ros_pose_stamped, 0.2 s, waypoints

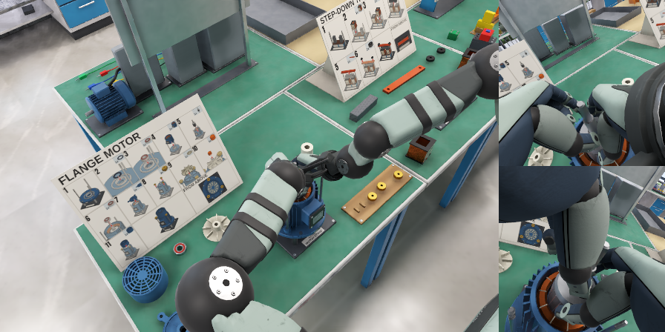R 564 -81 175, 17 40 -90, 91 -40 -1, 46, tips 13 10 105, 20 68 105, 5 69 105, -8 36 47. L 564 -77 217, -5 -46 -88, -99 11 0, 16, tips 13 -19 104, 13 -59 105, 5 -36 62, -9 -34 56. Base. Camera 179 297 902, 53 -35 -77, -64 -76 -10
right_pose: {position: {x: 0.5638, y: -0.0813, z: 0.1748}, orientation: {x: -0.818, y: -0.531, z: -0.183, w: 0.125}}
right_gripper: {position: 0.0461}
right_thumb: {thumb_x: 0.0127, thumb_y: 0.0099, thumb_z: 0.1047}
right_index: {index_x: 0.0197, index_y: 0.0684, index_z: 0.1055}
right_middle: {middle_x: 0.0048, middle_y: 0.0688, middle_z: 0.1055}
right_ring: {ring_x: -0.0082, ring_y: 0.0359, ring_z: 0.0466}
left_pose: {position: {x: 0.5635, y: -0.0769, z: 0.2172}, orientation: {x: 0.646, y: -0.724, z: 0.160, w: 0.180}}
left_gripper: {position: 0.0157}
left_thumb: {thumb_x: 0.0126, thumb_y: -0.0194, thumb_z: 0.1044}
left_index: {index_x: 0.0126, index_y: -0.0589, index_z: 0.1053}
left_middle: {middle_x: 0.0054, middle_y: -0.0364, middle_z: 0.0623}
left_ring: {ring_x: -0.0086, ring_y: -0.0340, ring_z: 0.0555}
base: {forward: 0.0000, left: 0.0000, turn_left: 0.000}

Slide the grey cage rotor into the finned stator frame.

right_pose: {position: {x: 0.5631, y: -0.0820, z: 0.1785}, orientation: {x: -0.817, y: -0.531, z: -0.189, w: 0.125}}
right_gripper: {position: 0.0322}
right_thumb: {thumb_x: 0.0181, thumb_y: 0.0488, thumb_z: 0.0917}
right_index: {index_x: 0.0181, index_y: 0.0484, index_z: 0.1017}
right_middle: {middle_x: 0.0043, middle_y: 0.0484, middle_z: 0.0994}
right_ring: {ring_x: -0.0082, ring_y: 0.0354, ring_z: 0.0469}
left_pose: {position: {x: 0.5635, y: -0.0777, z: 0.2169}, orientation: {x: 0.646, y: -0.724, z: 0.160, w: 0.180}}
left_gripper: {position: 0.0082}
left_thumb: {thumb_x: 0.0126, thumb_y: -0.0238, thumb_z: 0.1044}
left_index: {index_x: 0.0126, index_y: -0.0545, index_z: 0.1053}
left_middle: {middle_x: 0.0053, middle_y: -0.0364, middle_z: 0.0615}
left_ring: {ring_x: -0.0086, ring_y: -0.0340, ring_z: 0.0558}
base: {forward: 0.0000, left: -0.0005, turn_left: 0.000}
